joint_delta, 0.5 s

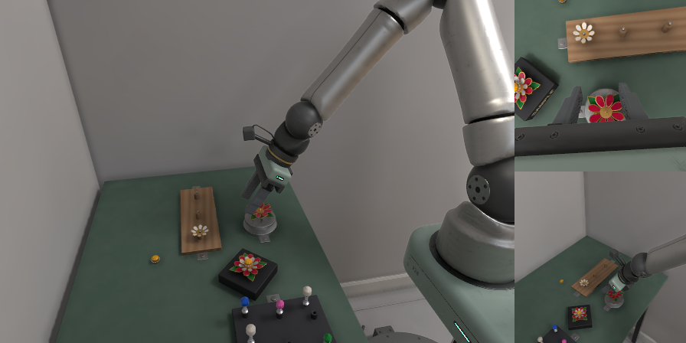R joints 92 36 61 131 -71 11 -154, 441 -239 82, 52 0 -85, -2 -100 -1, 50. Torso joints 411. Camera 550 404 566, -17 -83 -53, -98 19 0

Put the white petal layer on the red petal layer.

R266530382372471537647500
